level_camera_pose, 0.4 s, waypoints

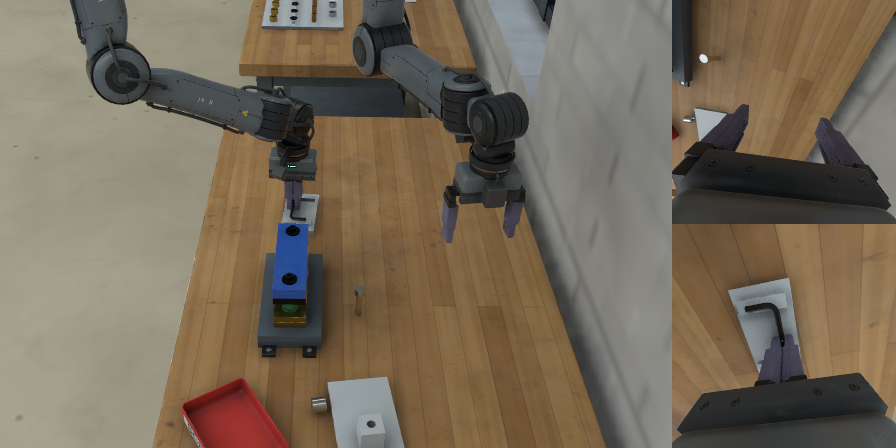R -70 936 1270, 0 100 0, -100 0 7, 6. L 251 751 949, 0 100 0, 99 0 15, 94. Base. Camera 963, 1 62 79, 100 -2 0
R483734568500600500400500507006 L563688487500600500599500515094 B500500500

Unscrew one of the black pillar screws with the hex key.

R477720556517598505410514540000 L537688491496599490598506518054
